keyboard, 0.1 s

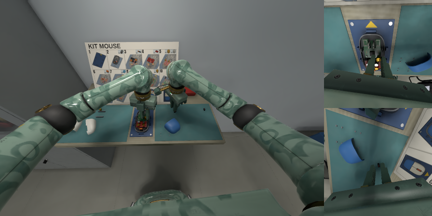R 62 435 361, 0 100 0, -50 0 87, 16. L -85 445 309, -4 98 -17, 98 0 -22, 17. Base. Head -6 51. Camera 486, 0 77 63, 100 0 0

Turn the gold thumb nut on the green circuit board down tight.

L> a1 r1 s6 x1
